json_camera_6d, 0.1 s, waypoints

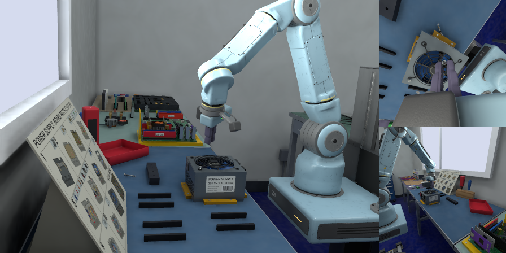R 56 37 1091, -7 87 49, 61 -35 71, 8. Base. Camera 411, 6 -98 -21
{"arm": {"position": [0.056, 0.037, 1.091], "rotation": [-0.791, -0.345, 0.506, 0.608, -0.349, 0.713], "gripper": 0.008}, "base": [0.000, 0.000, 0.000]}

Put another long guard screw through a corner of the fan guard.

{"arm": {"position": [0.119, 0.052, 1.025], "rotation": [-0.561, -0.689, 0.458, 0.742, -0.174, 0.648], "gripper": 0.005}, "base": [0.000, 0.000, 0.000]}
